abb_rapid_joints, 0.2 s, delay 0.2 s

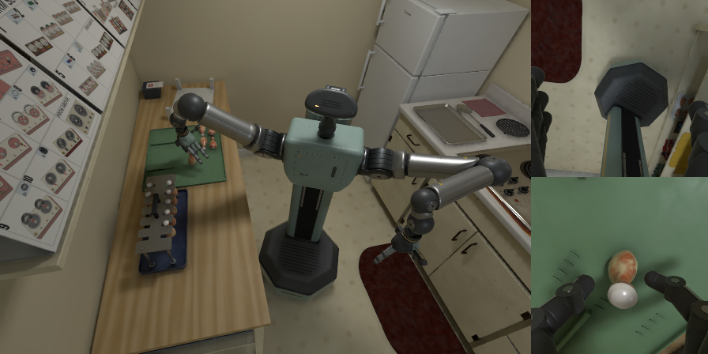R joints 149 41 74 110 41 31 30, -21 -676 91, -12 2 -99, 37 93 -2, 46, tips 0 -33 145, 23 103 129, 0 31 147, -23 102 129. L joints 155 67 -140 138 -83 23 -90, 354 340 131, 0 0 -100, 48 -88 -1, 126, tips 0 76 145, 23 -74 147, 0 -74 147, -23 -74 147. Torso joints 672. Base. Camera 953 -29 1106, -66 -16 -74, -24 97 1
T_ROB_R: MoveAbsJ [149.0,40.7,73.6,109.9,40.6,30.8,29.8], vmax, fine, tool0;
T_ROB_R: g_MoveTo 46.3;
T_ROB_R: Set_thumb [0.0,-32.8,144.7];
T_ROB_R: Set_index [23.0,102.9,129.0];
T_ROB_R: Set_middle [0.0,31.2,146.9];
T_ROB_R: Set_ring [-23.0,102.2,129.2];
T_ROB_L: MoveAbsJ [155.3,67.3,-140.2,137.7,-83.2,23.3,-89.9], vmax, fine, tool0;
T_ROB_L: g_MoveTo 126.1;
T_ROB_L: Set_thumb [0.0,75.7,144.9];
T_ROB_L: Set_index [23.0,-74.1,146.5];
T_ROB_L: Set_middle [0.0,-74.1,146.5];
T_ROB_L: Set_ring [-23.0,-74.1,146.5];
Set_torso [671.9];
Set_base [0.0,0.0,0.0];

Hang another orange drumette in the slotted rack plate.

T_ROB_R: MoveAbsJ [154.1,41.2,67.9,109.0,46.6,31.5,67.7], vmax, fine, tool0;
T_ROB_R: g_MoveTo 46.4;
T_ROB_R: Set_thumb [0.0,-32.9,144.6];
T_ROB_R: Set_index [23.0,102.1,129.0];
T_ROB_R: Set_middle [0.0,31.3,146.9];
T_ROB_R: Set_ring [-23.0,102.2,129.9];
T_ROB_L: MoveAbsJ [155.3,67.3,-140.1,137.6,-83.2,23.4,-89.9], vmax, fine, tool0;
